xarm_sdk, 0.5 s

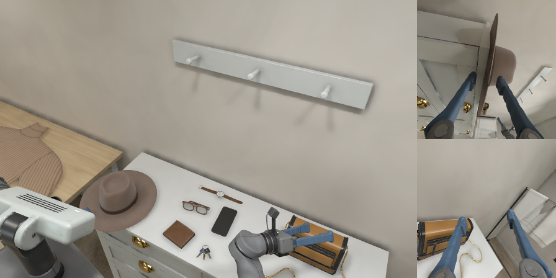R 664 -374 335, 86 -49 -14, -31 -72 62, 100. L 300 509 5, 99 -13 2, -2 0 100, 51. Camera -10 -525 1201, 58 52 -63, 67 -74 0
right.set_servo_cartesian([664.2, -373.7, 335.4, 102.9, -50.6, 50.1])
right.set_gripper_position(687)
left.set_servo_cartesian([299.9, 509.0, 5.1, 88.9, -0.1, 82.8])
left.set_gripper_position(346)

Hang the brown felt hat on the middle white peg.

left.set_servo_cartesian([301.7, 508.6, 5.0, 89.0, -0.1, 82.8])
left.set_gripper_position(72)
